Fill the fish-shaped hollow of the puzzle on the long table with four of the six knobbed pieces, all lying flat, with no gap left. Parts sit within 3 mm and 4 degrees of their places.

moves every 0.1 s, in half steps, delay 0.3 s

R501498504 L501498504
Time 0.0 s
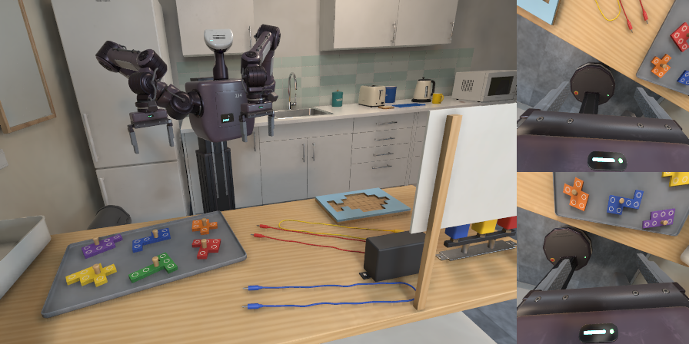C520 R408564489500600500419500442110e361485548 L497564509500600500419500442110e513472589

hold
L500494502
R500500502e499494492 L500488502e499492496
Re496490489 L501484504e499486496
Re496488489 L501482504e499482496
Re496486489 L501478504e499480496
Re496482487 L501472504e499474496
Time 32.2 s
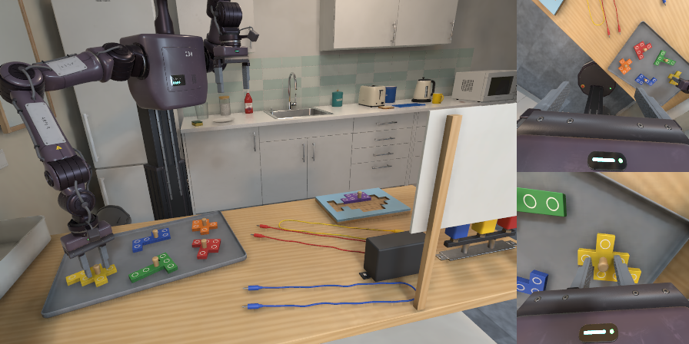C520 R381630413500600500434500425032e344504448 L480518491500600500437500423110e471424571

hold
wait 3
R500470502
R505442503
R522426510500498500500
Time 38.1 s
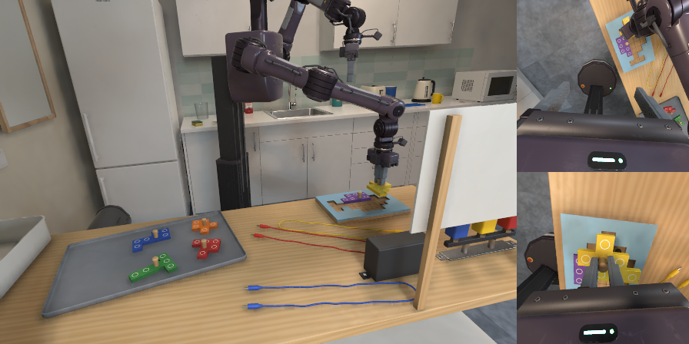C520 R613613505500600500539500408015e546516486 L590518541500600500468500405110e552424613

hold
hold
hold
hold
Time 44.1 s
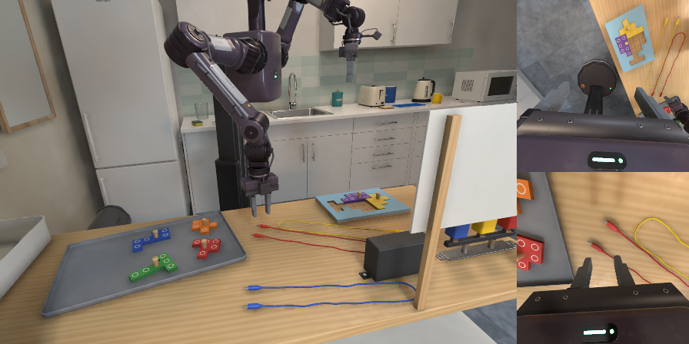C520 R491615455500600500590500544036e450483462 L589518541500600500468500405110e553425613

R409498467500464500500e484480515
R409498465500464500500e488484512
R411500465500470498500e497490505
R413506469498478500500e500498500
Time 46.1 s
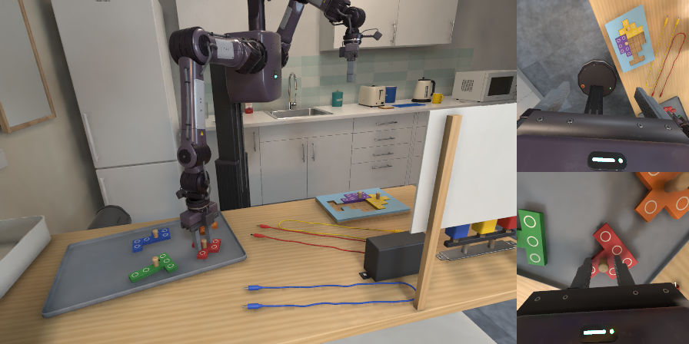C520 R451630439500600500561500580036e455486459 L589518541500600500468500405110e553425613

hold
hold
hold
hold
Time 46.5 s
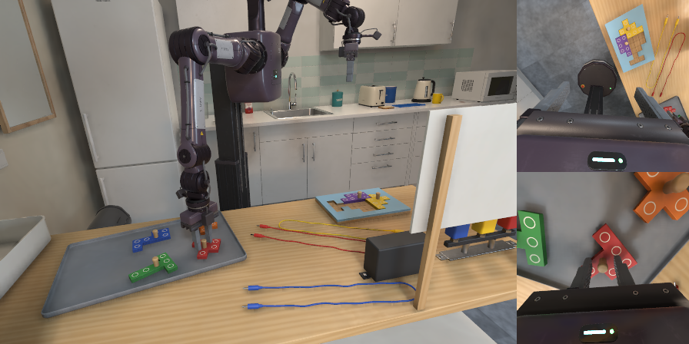C520 R451630439500600500561500580031e455486459 L589518541500600500468500405110e553425613

hold
hold
hold
hold
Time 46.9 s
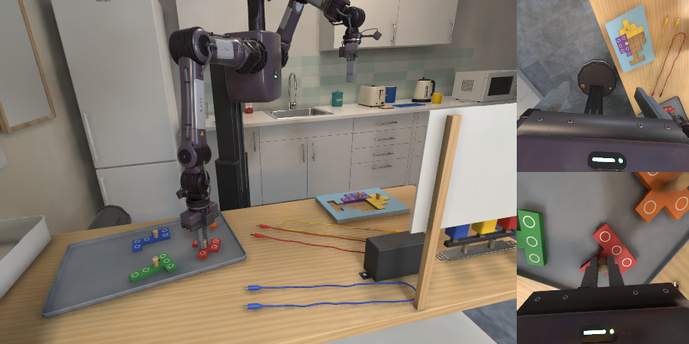C520 R451630439500600500561500580015e455486459 L589518541500600500468500405110e553425613

R498470502
R503438504e475450519
R512416508500502500500
R531414515500506500500
R561438526500514500500
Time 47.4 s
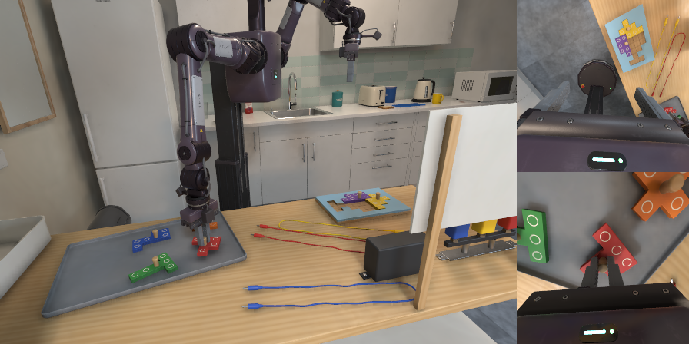C520 R451623439500600500561500580015e452480461 L589518540500600500468500405110e553425613

R587470535500524500500
R602490537502528500500
R602498537500530500500
R601500541500532500500e506532487
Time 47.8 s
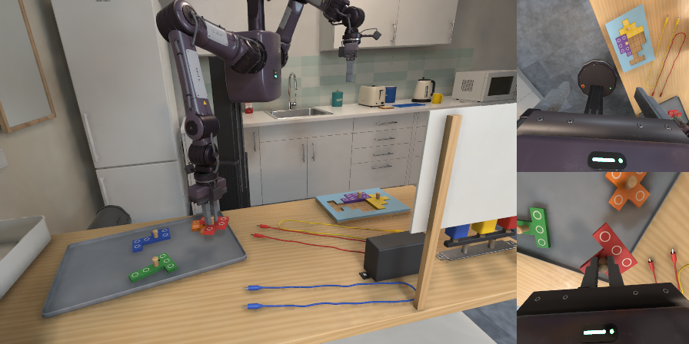C520 R464610444500600500569500573015e447470467 L589518541500600500468500405110e553425613

R601498541500530498500
R601498541500530498500
R601498541500532500500
R603498541500530500500
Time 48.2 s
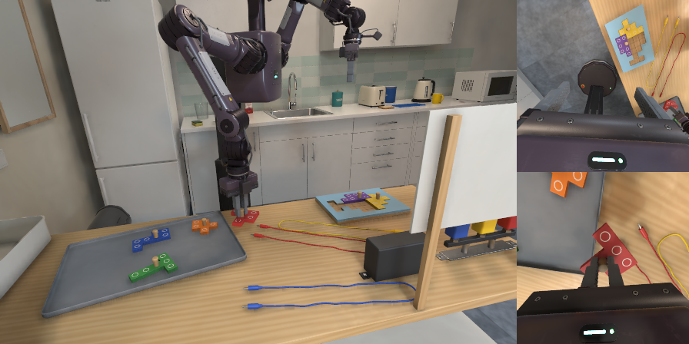C520 R487610452500600500584500555015e449476464 L589518540500600500468500405110e553425613

R602500539500530500500
R600500539500532500500
R600498539500532500500
R599498541500530500500
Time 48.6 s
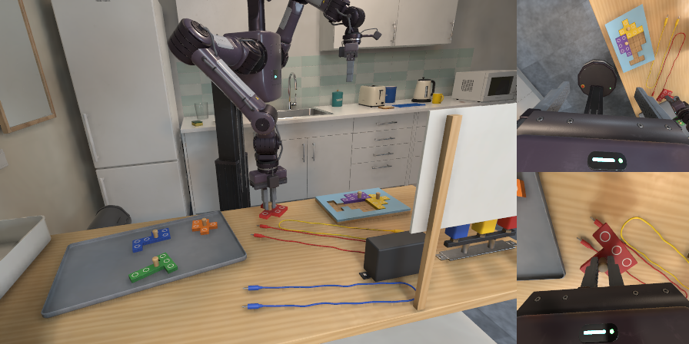C520 R509610461500600500594500534015e457486458 L589518541500600500468500405110e553425613

R601498541500530500500
R601498541500532500500
R601498541500532500500e590546494
R600498539500530500500e596542501
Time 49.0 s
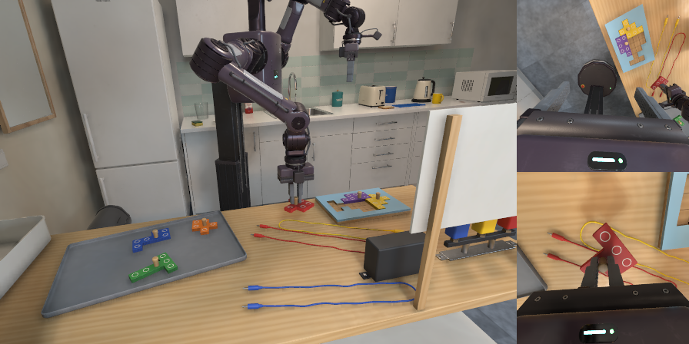C520 R532610469500600500599500511015e472498453 L589518541500600500468500405110e553425613

R600496539498530500500e597536507
R601498541498532500500e600532515
R600498539500532498500
R600498539500530498500
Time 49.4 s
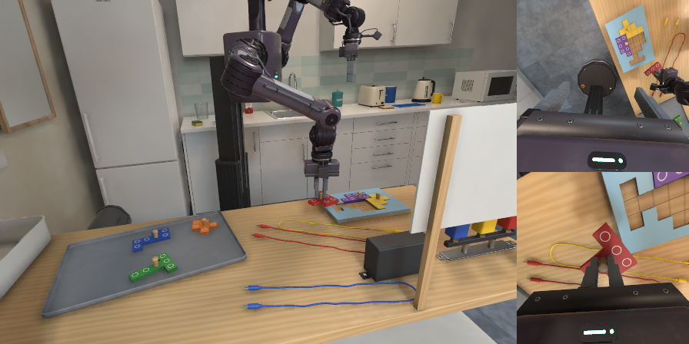C520 R554610477500600500599500487015e493508453 L589518541500600500468500405110e553425613

R598498539500526500500
R592500539500520500500
R581506534500512498500
R557518524
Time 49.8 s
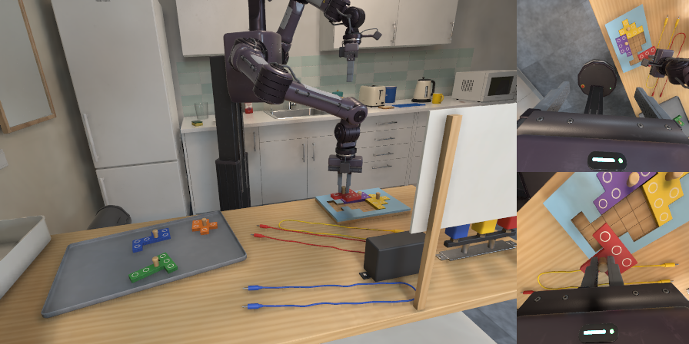C520 R577610485500600500594500465015e514514460 L589518541500600500468500405110e552424613

R533526514
R511522506
R500512502
R498504502
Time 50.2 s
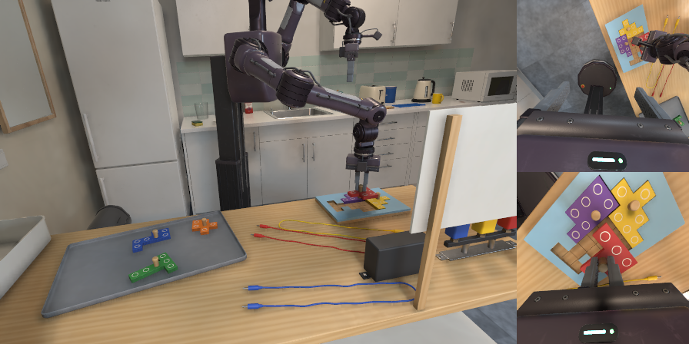C520 R591614491500600500592500460015e526518467 L589518541500600500468500405110e552424613

R498502502
hold
hold
R498498502500502500500
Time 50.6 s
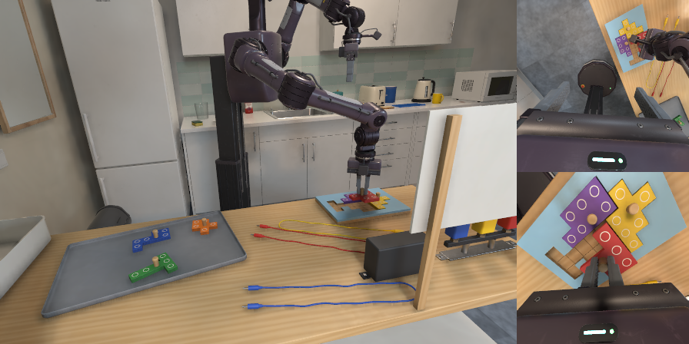C520 R591616491501600500592499460015e526519468 L589518541500600500468500405110e552424613

hold
hold
R497506505
R497516505
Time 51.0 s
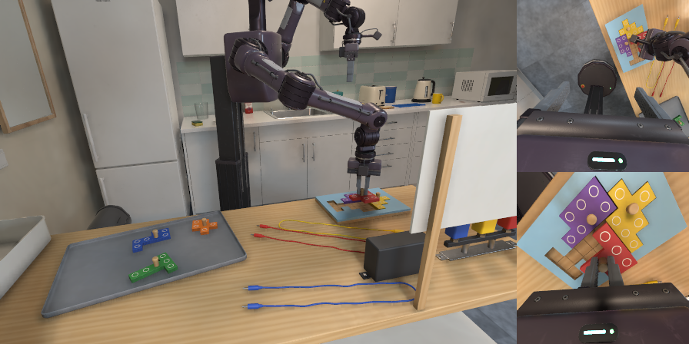C520 R591617491501600500591500459015e526519468 L589518541500600500468500405110e552424613

R497524505
R498524502
R498520502
R498516502
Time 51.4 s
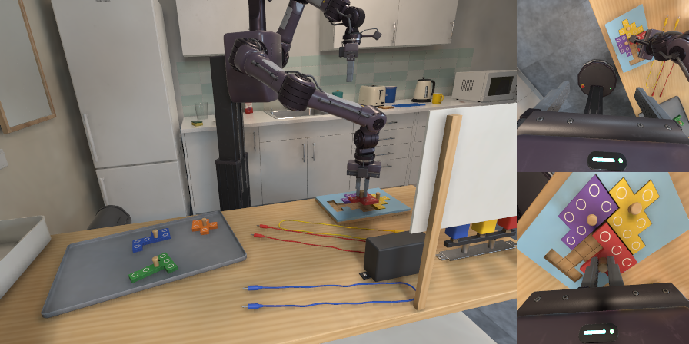C520 R591620491500600500591500459015e526520469 L589518541500600500468500405110e552424613

R498516502
R498514502
R498512502
R500508500
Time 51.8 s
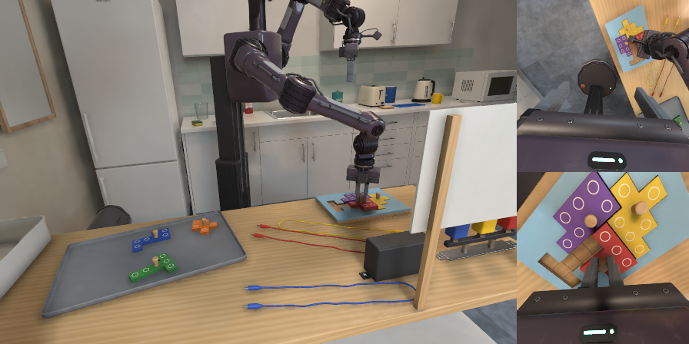C520 R591625491500600500591500459015e527522470 L589518541500600500468500405110e552424613

R500504502
hold
hold
R498498500498500500521
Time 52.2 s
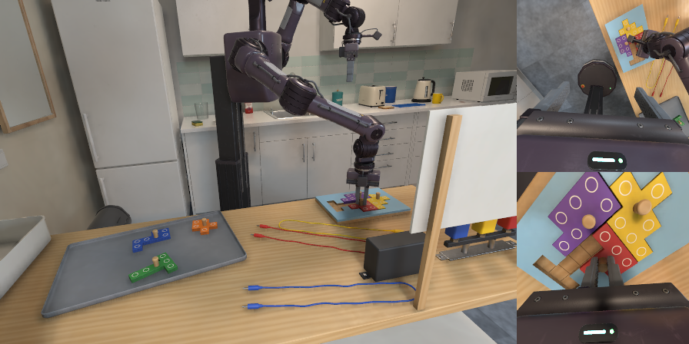C520 R591627491501600500591500459015e527523471 L589518541500600500468500405110e552424613

hold
hold
R498498502
hold
hold
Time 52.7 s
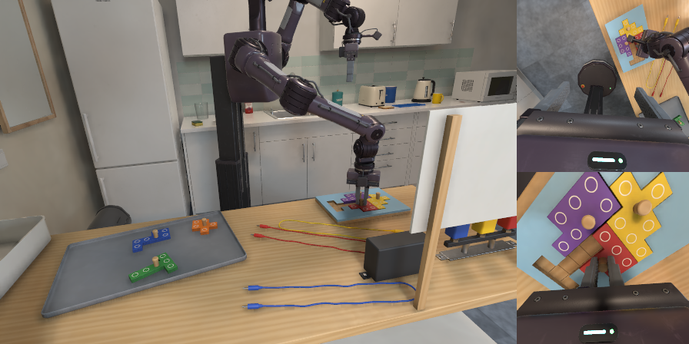C520 R591627491500600500591500459035e528523472 L589518541500600500468500405110e552424613

R496494503
R494472501
R487448496
R461440487e467468463
R433448475e445466453
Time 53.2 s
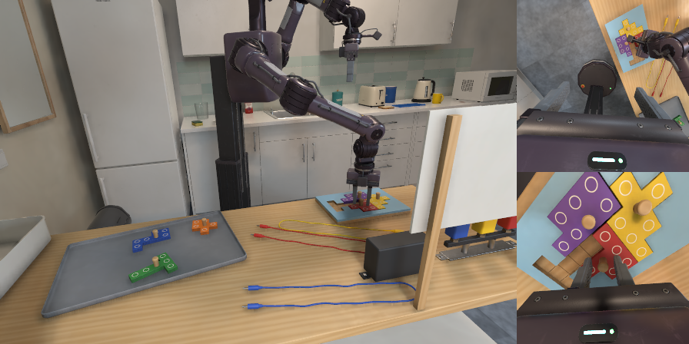C520 R591626491500600500591500459036e527522470 L589518541500600500468500405110e552424613

R413470467500498502500
R404488462500496502500
R402498463500496500500
R402500463500494500500
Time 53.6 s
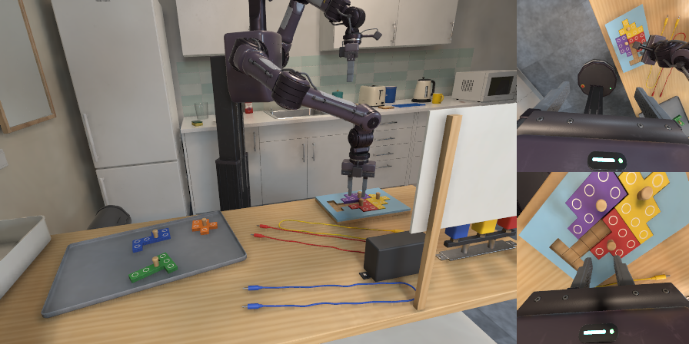C520 R580615486501600499591499460036e515516461 L589518541500600500468500405110e552425613

R402498463
R402498463500496502500
R402500463500494502500
R402500463500494500500
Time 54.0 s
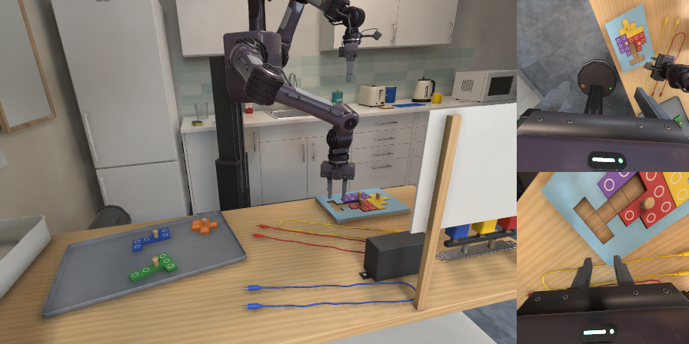C520 R559615477500600499593500463036e495510454 L589518541500600500468500405110e552425613

R402498461500496500500
R402498461500496500500
R402498463500496500500
R402498463500496500500
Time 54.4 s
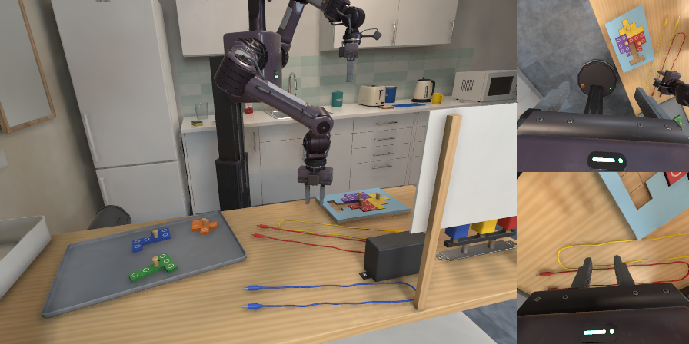C520 R537615469500600500594500467036e477501453 L589518541500600500468500405110e553425613

R402498463500494500500
R402498463
R402498463500496500500
R402498461500494500500e459464521
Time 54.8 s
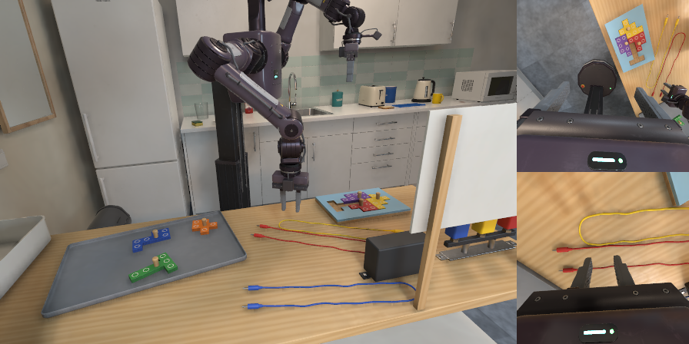C520 R516615459499600500595500470036e462490456 L589518541500600500468500405110e553425613

R402498461
R402498463500496500500
R400498463500494500500
R402498461
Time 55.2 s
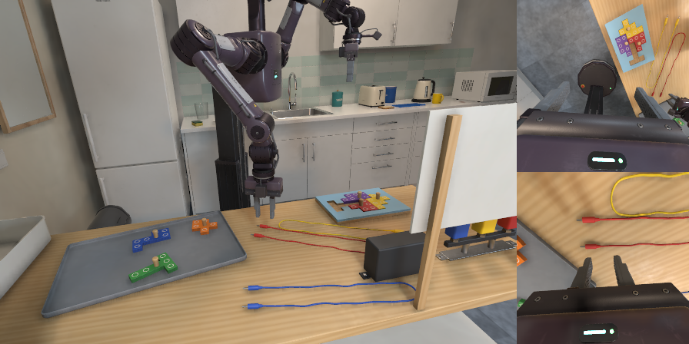C520 R494615450500600500596500473036e453481460 L589518541500600500468500405110e553425613

R402498463498496500500
R402498463498494500500
R402498461
R402498463500496500500
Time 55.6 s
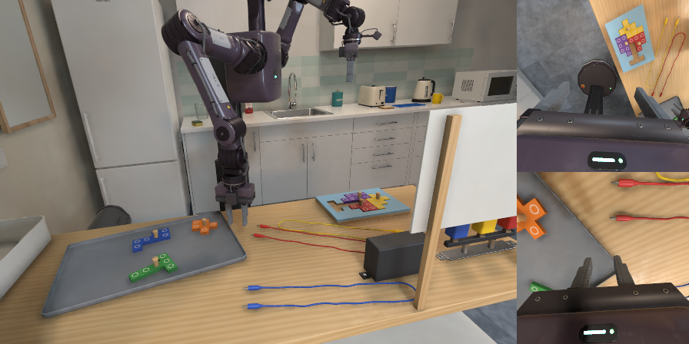C520 R470615440499600500597500477036e450475463 L589518541500600500468500405110e553425613

R404498462500494500500e498510498
R402498463
R402498463500496500500
R402498463500496500500
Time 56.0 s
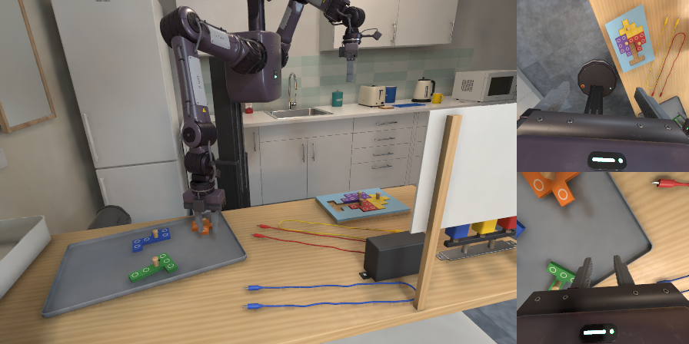C520 R451615432499600500598501480036e450475464 L589518541500600500468500405110e553425613

R411504465
R423508467498498500500
R450508470496498501500e542556472
R478512490e556560470
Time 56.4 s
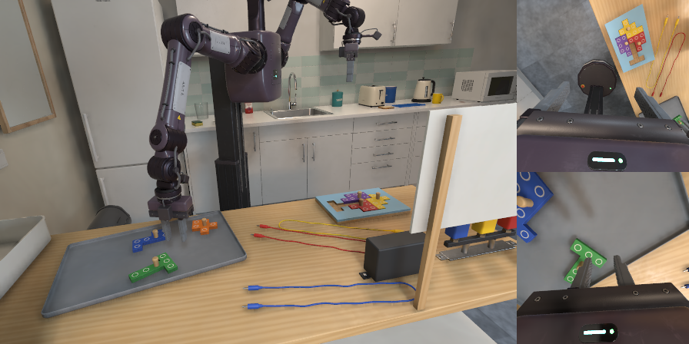C520 R430615423500600500599500483036e451481461 L589518541500600500468500405110e553425613

R489518506e545560480
R493516507500500500500e528554489
R495508505e513534496
Re504514497
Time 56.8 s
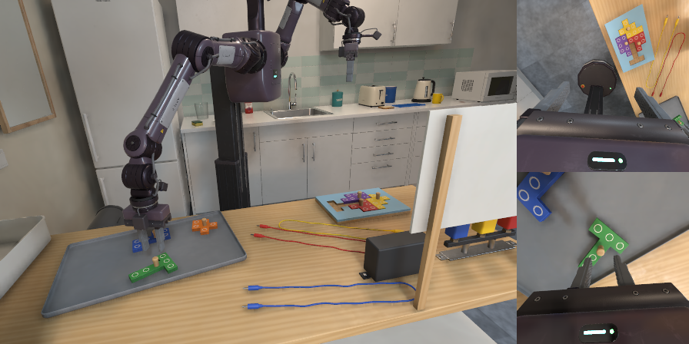C520 R420618419499600499599501484036e460493456 L589518541500600500468500405110e553424613

hold
hold
hold
hold
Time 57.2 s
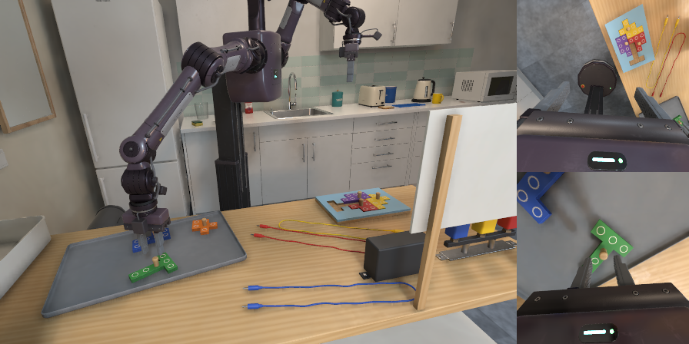C520 R419620419499600499599501484036e462497456 L589518541500600500468500405110e553424613

R503498504
R505496503
R503496504
hold
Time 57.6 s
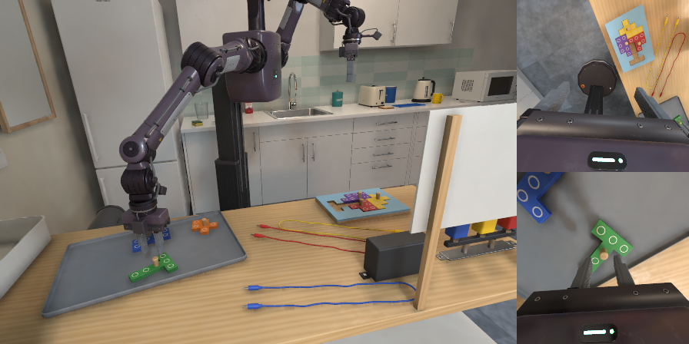C520 R419620419499600499599501484036e462497456 L589518541500600500468500405110e553424613

hold
R500500502
R500520502
R501540504
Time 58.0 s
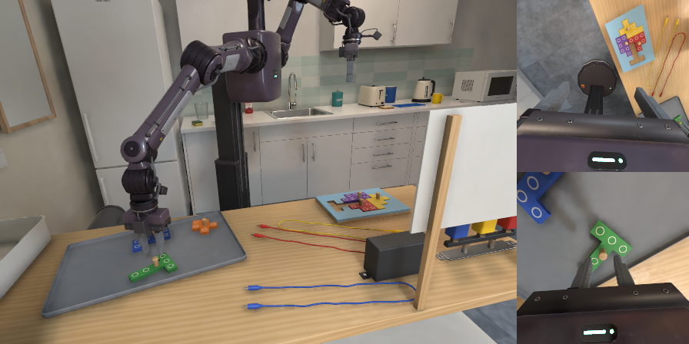C520 R420620419499600499599501484036e462496456 L589518541500600500468500405110e553424613

R501544508e504564509
R499532504e494544511
R497516505e493524507
hold
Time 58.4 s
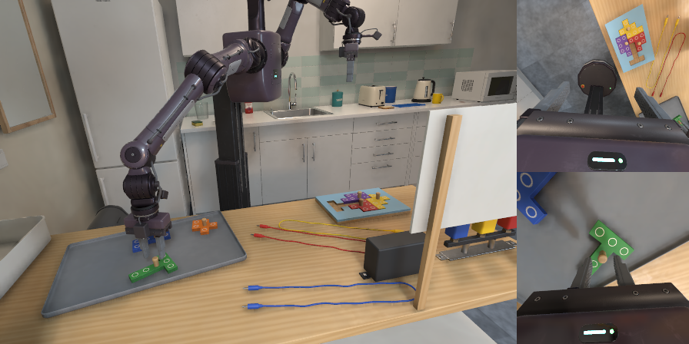C520 R420626419499600500599501484036e464507457 L589518541500600500468500405110e553425613

hold
R500496502500500500464
hold
hold
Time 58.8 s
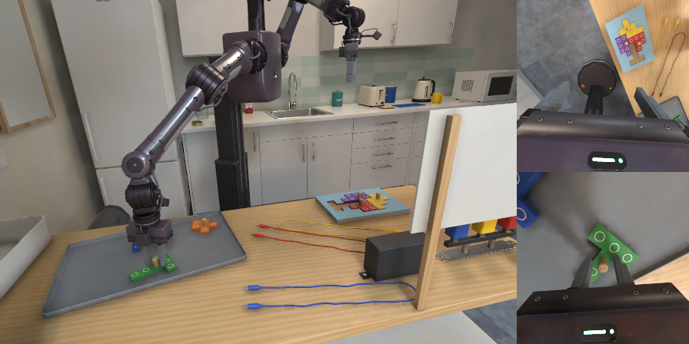C520 R420630419499600499599500484036e463509458 L589518541500600500468500405110e553425613

hold
hold
hold
hold
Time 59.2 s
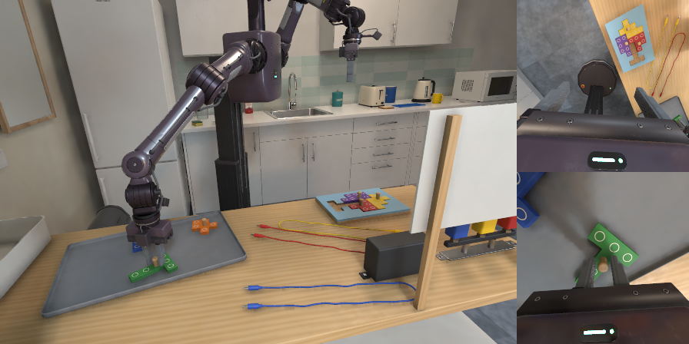C520 R420630419499600500599501484016e463510458 L589518541500600500468500405110e553425613

hold
R500468502
R502438500
R511422506498498500500
R524420520500494500500e465370510 Le501502496
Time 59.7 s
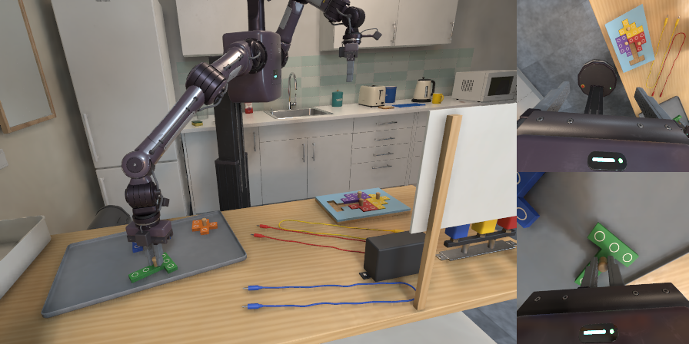C520 R420627419499600500599501484015e463507457 L589518541500600500468500405110e553425613

R551436536502482498500
R576460541502466500500
R595484546502456500500
R598496548500450500500
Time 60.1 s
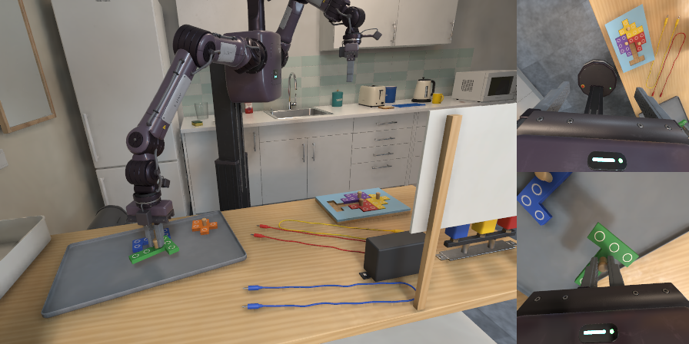C520 R425612422500600499600500491015e457480458 L589518541500600500468500405110e553425613

R598500548500446500500
R596498548500446500500
R594498550500448500500
R595500552502448500500
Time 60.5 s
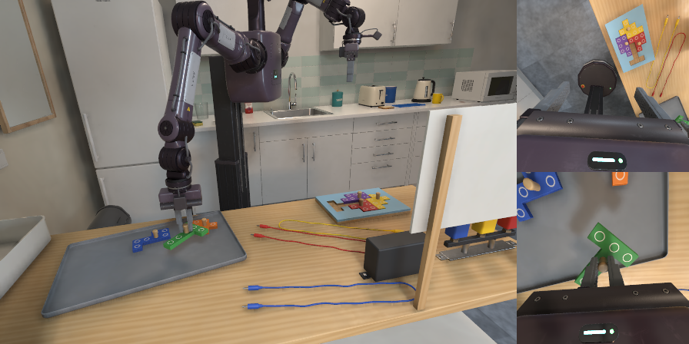C520 R450610434500600499594500533015e460469460 L589518540500600500468500405110e553425613

R594498550502446500500
R596498548500446498500
R596498550500448500500
R597500552500448500500
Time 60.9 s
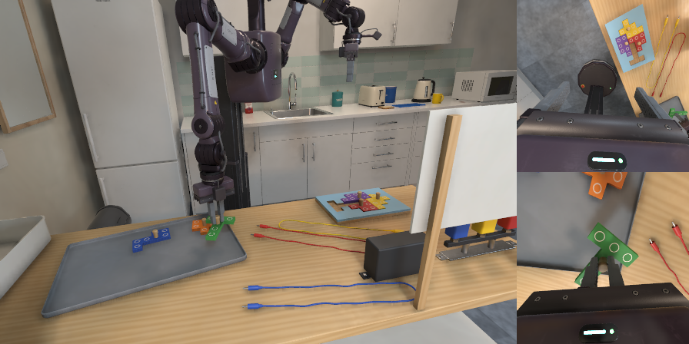C520 R469610443500600500577500564015e462466460 L589518541500600500468500405110e553425613

R596498550500446500500
R596498548500446500500e498540488
R596498550500448500500
R596498550502448498500
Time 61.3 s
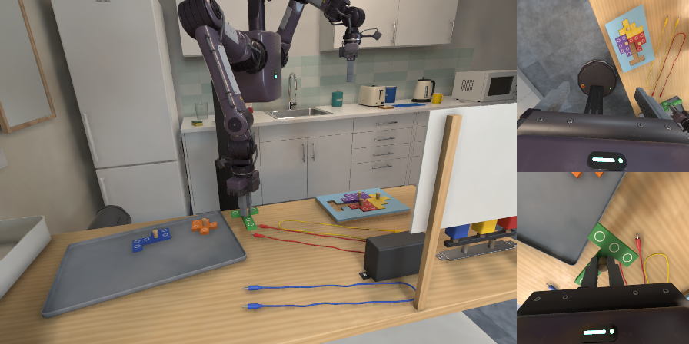C520 R490610454500600499545500589015e464469459 L589518541500600500468500405110e553425613

R594500548500448500500
R596500550500448500500
R598498550500448500500
R596498550500446500500
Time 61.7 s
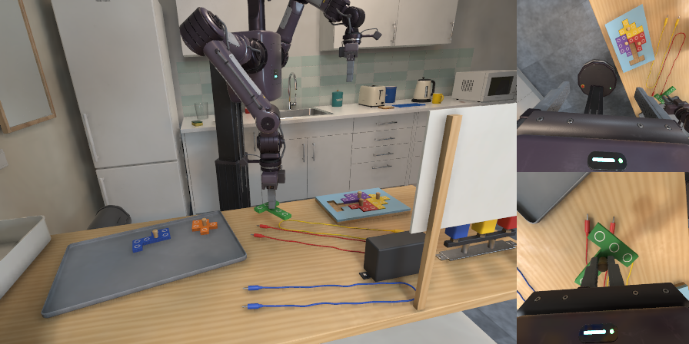C520 R514610466501600500501500600015e465482455 L589518541500600500468500405110e553424613

R596498550500446500500
R594498550500448500500
R594498550500448500500
R596498550500448500500e584582518
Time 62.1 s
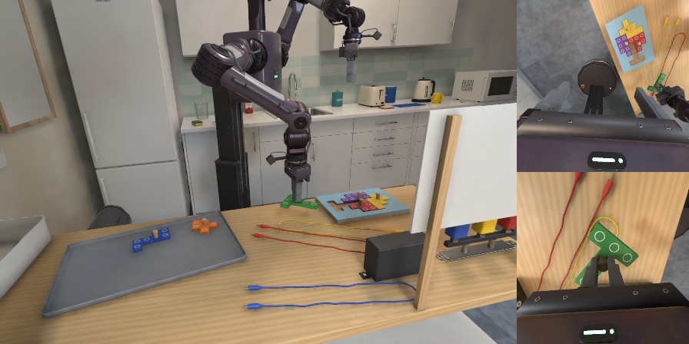C520 R536610476501600501460500592015e471504454 L589518541500600500468500405110e553424613

R596498550500450498500e598554517
R596498550498452498500e606528516
R590500547498464500500e607510518
R581504545500478500500e599498519
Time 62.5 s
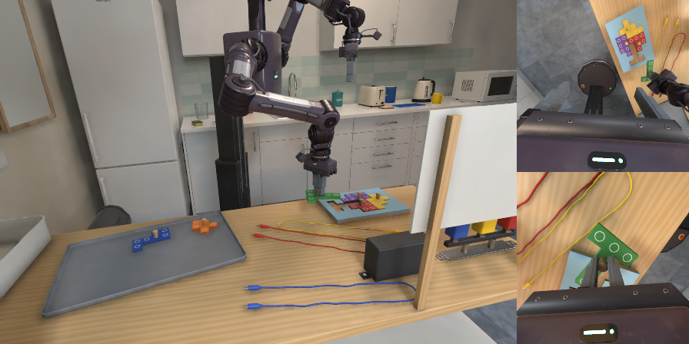C520 R557610487501600501428500569015e489522458 L589518541500600500468500405110e553425613

R561514534500490500500e575500519
R538524520
R516524511500500498500
R503516506
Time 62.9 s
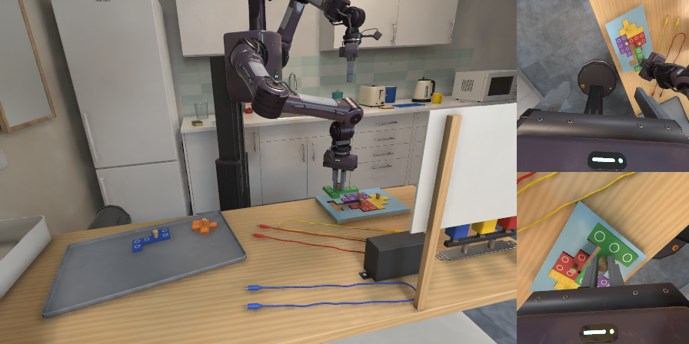C520 R573612494500600500418500558015e509523462 L589518541500600500468500405110e553424613

R498508502
hold
R498500502
hold
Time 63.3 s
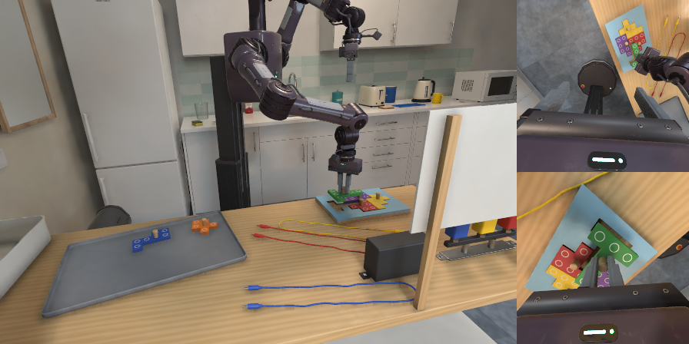C520 R575616495501600500418500558015e512525464 L589518541500600500468500405110e553424613

hold
hold
hold
hold
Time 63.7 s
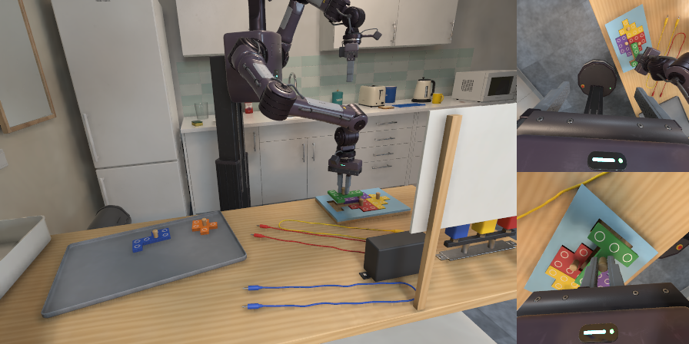C520 R575616495501600500418500558015e512525464 L589518541500600500468500405110e553424613

hold
R496498503
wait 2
R496508503
R496518501
R496524501
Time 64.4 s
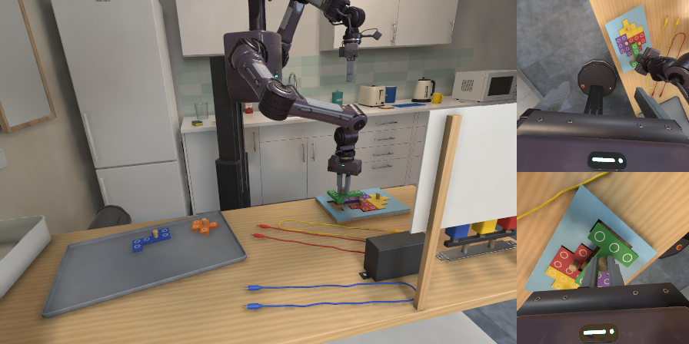C520 R575616495501600500418500558015e511525464 L589518541500600500468500405110e553424613

R498524502
R499520504
R498516502
R498516500
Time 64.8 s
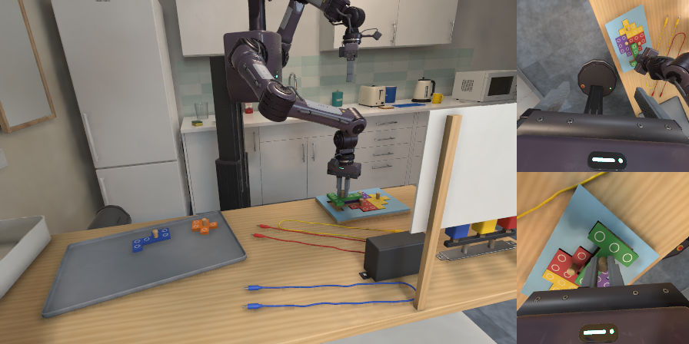C520 R574621495500600500418500558015e511526465 L589518541500600500468500405110e553424613

R498514502
R498512502
R498510502
R498504502
